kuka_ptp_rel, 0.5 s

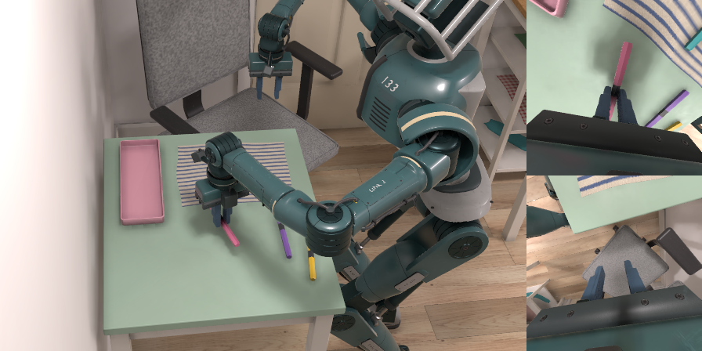R joints 109 66 -115 129 -88 80 -33, 349 -257 68, 0 0 -100, 100 6 0, 36. L joints 85 42 -89 96 -94 89 -11, 484 190 52, 0 1 -100, -91 -41 0, 13. Torso joints 295. Base. Camera 533 1356 1290, -8 -72 -68, -100 6 6

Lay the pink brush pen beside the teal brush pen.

L: PTP_REL {A1 -0.20, A2 -12.60, A3 0.04, A4 4.24, A5 -0.86, A6 1.22, A7 6.74}
L: GRIP(7.3)
